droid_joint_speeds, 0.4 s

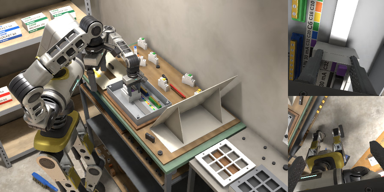R joints 168 27 -122 79 -27 115 -133, 298 -167 533, 0 0 -100, 0 -100 0, 110. L joints 56 79 -66 132 79 -88 7, 308 296 77, 0 0 -100, -72 -70 0, 44. Torso joints 465. Base. Camera 664 -1083 1281, -16 74 -66, 98 19 -3

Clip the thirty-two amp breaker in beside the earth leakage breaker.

[0.00, 0.00, 0.00, 0.00, 0.00, 0.00, 0.00, 0.00, 0.01, 0.00, 0.01, -0.01, 0.02, -0.02, -0.01, 0.50, 0.001, 0.000, 0.000, 0.000]
